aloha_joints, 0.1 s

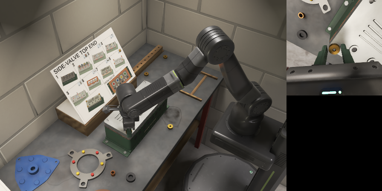R joints -53 44 74 0 63 -168, 451 404 154, 0 0 -100, 65 -76 0, 35. Torso joints 463. Base. Camera -27 996 1149, 39 -58 -71, -82 -57 0
[-0.918, 0.764, 1.287, -0.003, 1.093, -2.935, 0.31, 0.463, 0.000, 0.000, 0.000]

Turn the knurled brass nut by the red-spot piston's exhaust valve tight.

[-0.919, 0.763, 1.289, -0.003, 1.093, -2.933, 0.00, 0.463, 0.000, 0.000, 0.000]
